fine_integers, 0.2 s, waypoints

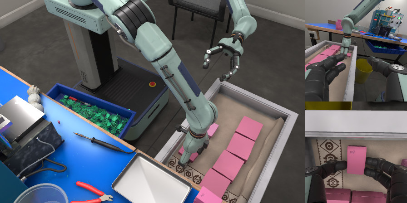R 699 -364 574, 0 -2 -100, 8 100 -2, 41, tips 0 -33 159, 15 31 160, -15 30 160. L 623 -56 771, -3 -97 -25, -97 -3 23, 63, tips 0 44 177, 15 -42 178, -15 -42 178. Camera 839 -847 1495, -36 53 -77, 83 56 0
69869,-36416,57428,-1292,-31386,274,4115,0,-3314,15915,1517,3062,16013,-1517,3040,16014,62349,-5637,77082,14990,-12093,8950,6305,0,4359,17652,1517,-4195,17834,-1517,-4197,17834

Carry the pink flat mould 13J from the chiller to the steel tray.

69793,-36490,57186,-1282,-31365,353,2407,0,-2183,15501,1517,2368,15798,-1517,2346,15796,62374,-5662,77066,14991,-12095,8945,6311,0,4335,17674,1517,-4188,17840,-1517,-4190,17840
